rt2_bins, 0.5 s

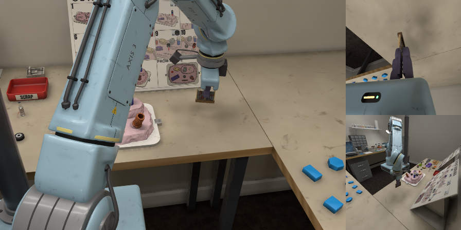R 392 445 96, 0 0 -100, 25 97 0, 2. Camera 134 -321 631, 17 77 -61, 98 -18 4

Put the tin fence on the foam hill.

0 62 112 154 128 128 148 255
